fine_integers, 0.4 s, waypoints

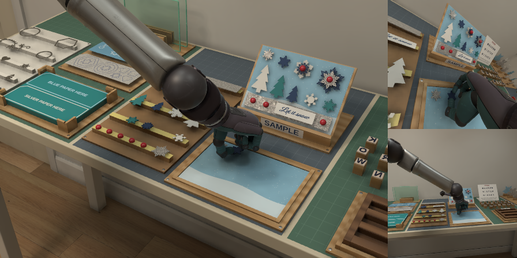R 385 -521 5, 3 -4 -100, 64 -77 5, 6, tips 18 32 106, 18 61 108, 7 44 67, -10 42 60, -22 40 54. Base. Camera -425 -612 644, 80 18 -58, 21 -98 -2
38508,-52065,502,29084,10570,254,630,1767,3157,10636,1792,6131,10774,656,4445,6682,-1012,4212,5952,-2185,4034,5406,0,0,0

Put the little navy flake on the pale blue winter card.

38452,-52055,-344,29064,10598,256,627,1769,3111,10575,1792,6137,10769,657,4447,6695,-1047,4162,5897,-2158,4032,5413,-19,7,0
